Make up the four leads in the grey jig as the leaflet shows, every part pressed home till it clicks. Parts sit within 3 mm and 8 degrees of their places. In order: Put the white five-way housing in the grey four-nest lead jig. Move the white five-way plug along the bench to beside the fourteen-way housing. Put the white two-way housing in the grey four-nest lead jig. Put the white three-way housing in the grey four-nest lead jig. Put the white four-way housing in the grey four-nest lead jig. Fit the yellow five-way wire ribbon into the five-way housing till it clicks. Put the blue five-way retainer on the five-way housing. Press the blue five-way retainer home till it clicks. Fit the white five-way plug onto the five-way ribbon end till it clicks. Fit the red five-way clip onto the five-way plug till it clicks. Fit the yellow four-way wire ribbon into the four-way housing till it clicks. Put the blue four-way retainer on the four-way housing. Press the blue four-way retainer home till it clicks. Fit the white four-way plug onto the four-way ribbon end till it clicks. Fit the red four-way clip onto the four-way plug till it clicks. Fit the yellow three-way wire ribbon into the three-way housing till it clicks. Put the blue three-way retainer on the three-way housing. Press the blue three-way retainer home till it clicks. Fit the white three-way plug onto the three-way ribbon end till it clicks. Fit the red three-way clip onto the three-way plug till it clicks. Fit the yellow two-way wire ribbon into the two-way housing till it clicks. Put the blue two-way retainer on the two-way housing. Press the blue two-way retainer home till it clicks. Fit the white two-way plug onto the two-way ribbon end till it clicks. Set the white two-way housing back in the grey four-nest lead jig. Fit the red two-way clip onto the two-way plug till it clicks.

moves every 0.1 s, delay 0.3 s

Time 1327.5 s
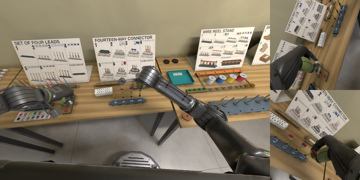C553 R507621346504600502487498599003t515536624i523555625m506554625r490543556l478542551e574603291 L416620324477597513452500412001t516466625i516444626m507455564r490458558l478459552e367548244 E503553

Rt500506498r500499501l501499501
Rt501505498m499497498r500499502l501499502
Rt501505499r500499503l501499503
Ri499499499m500498499r500499503l500499503
Rt500505499
Rt500503499i500499500m500499500
Rt500501500r500500499l500500499
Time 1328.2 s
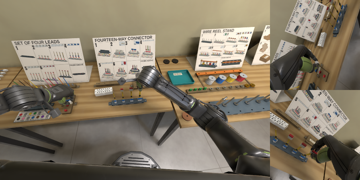C553 R507621346504600502487498599005t515535625i524555625m506554625r490542559l479541554e574603291 L416620324477597513452500412001t516466625i516444626m507455564r490458558l478459552e367548244 E503553

Rt500499500i500501500m499501500
Rt500497500i500503500m500503500
Rt500495500i500505500m500505500
Rt500494500i500508500m500508500r500500502l501500502
Rt500497500i500506500r500499504l500500502
Rt500500499r500499504
Rr500499504l500500502
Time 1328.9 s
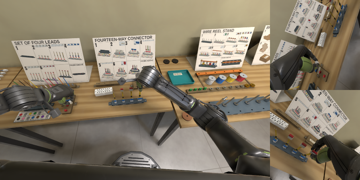C553 R507621346504600502487498599011t515532625i524558625m506557626r490541559l478540554e574603291 L416620324477597513452500412001t516466625i516444626m507455564r490458558l478459552e367548244 E503553

Rt500501500
Rr500500502l500500502
hold
Rl500500501
Rl501499502
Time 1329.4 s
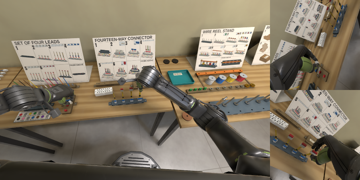C553 R507621346504600502487498599019t515530624i524564625m506563626r490540565l478540557e574603291 L416620324477597513452501412001t516466625i516444626m507455564r490458558l478459552e367548244 E503553

hold
R501498499
R501490499
R500481499
R500476500
R501476499
R501478499e500484512
R501481499e504480513
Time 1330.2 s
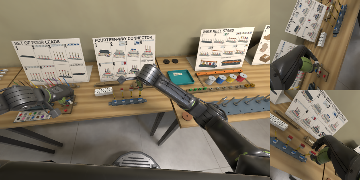C553 R507617346504600502487498599019t515530625i524564625m506563626r490540566l479539559e573602292 L416620324477597513452500412001t516466625i516444626m507455564r490458558l478459552e367548243 E503553

R501489499e503487508
R501496499
hold
hold
hold
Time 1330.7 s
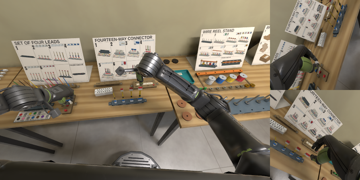C553 R507608346504600502487498599019t515530625i524564625m506563626r490540566l479539559e574594297 L416620324477597513452500412001t516466625i516444626m507455564r490458558l478459552e367548243 E503553

Rt500496501i499506502m500497497
Rt500483502i498520503m499486485
Rt500469501i497530501m500480467
Rt500467498i494532496m501486461
Rt500474496i494522495m501497469
Ri495511497m501500483
Rm500500492
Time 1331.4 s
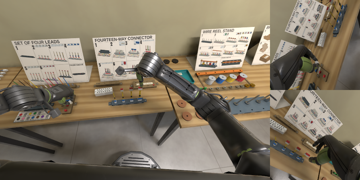C553 R507608346504600502487498599045t515507627i522590628m505545600r490540566l479539559e574594297 L416620324477597513452500412001t516466625i516444626m507455564r490458558l478459552e367548243 E503553

hold
R501499498t500505501i499495501
R499499493501495498500t500512501i499488501
R497499487502490496500t500515501i499488501
R494499482502487494500t500513500i500491499
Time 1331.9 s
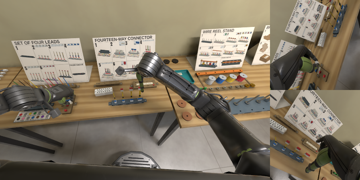C553 R507608346504600502487498599071t515488623i516604624m506544575r490540566l479539559e574594297 L416620324477597513452500412001t516466625i516444626m507455564r490458558l478459552e367548243 E503553

R493499479502485493500t500512500i500491499
R493499478503483493500t500513500i500490500
R493500477503483493500t500513500i500488500
R492501478503483493500t500511500i500488500
R492501479503483493500t500509500i500488500
